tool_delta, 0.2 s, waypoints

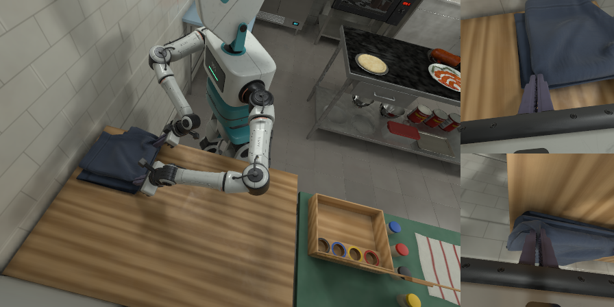R -225 908 618, -64 76 4, -10 -2 -99, 7. L -268 906 413, -62 76 22, 26 -7 96, 3. Base. Camera 1805, 12 83 55, 99 -15 0

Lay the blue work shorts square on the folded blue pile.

R498501496500501500498 L500498496500499500497 B500500500
